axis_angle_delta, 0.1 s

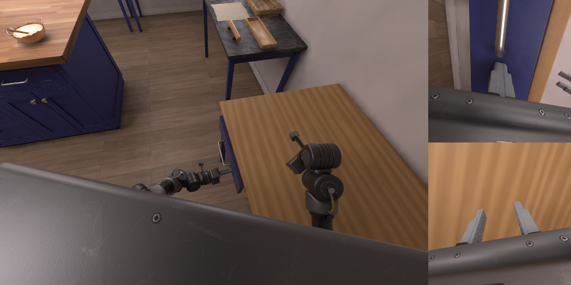R 441 -247 932, 37 -7 -92, 71 -62 33, 50. L 431 -7 710, 52 -83 -18, -4 -23 97, 0. Base. Head 11 60. Camera 115 16 1538, 49 10 -87, 20 -98 0

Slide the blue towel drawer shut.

right position: 0.0 -0.1 -0.1; rotation: 0.99 0.16 0.00 0.1
left position: 0.5 -2.0 0.2; rotation: -0.54 0.15 -0.83 0.5; gripper: 0.0
base: 0.0 0.0 0.0
